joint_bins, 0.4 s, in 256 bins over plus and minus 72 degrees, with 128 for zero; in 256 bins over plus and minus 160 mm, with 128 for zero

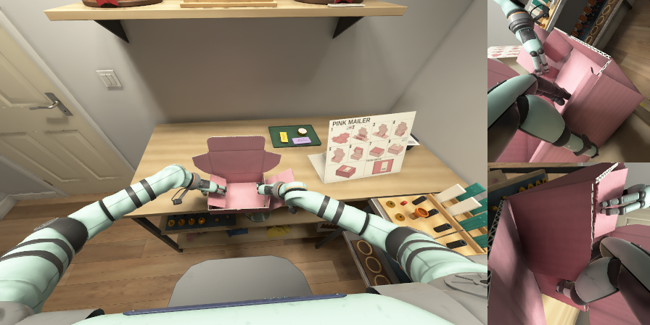R joints 22 40 -52 100 33 -37 -30, 453 -121 48, 69 -11 -72, 9 99 -7, 0, tips 11 33 103, 17 42 105, 1 44 104. L joints 35 41 -54 89 96 -55 -49, 427 101 57, 20 -8 -98, 5 100 -7, 68, tips 13 -2 106, 18 -82 106, 4 -83 106. Torso joints 399. Base. Head -4 49. Camera 74 -4 678, 64 -4 -77, -6 -100 0

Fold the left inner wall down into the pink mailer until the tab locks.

119 123 134 128 108 137 124 0 128 128 128 128 128 128 128 128 128 128 128 126 130 115 130 133 213 128 128 128 128 128 128 128 128 128 128 128 128 128 128 128
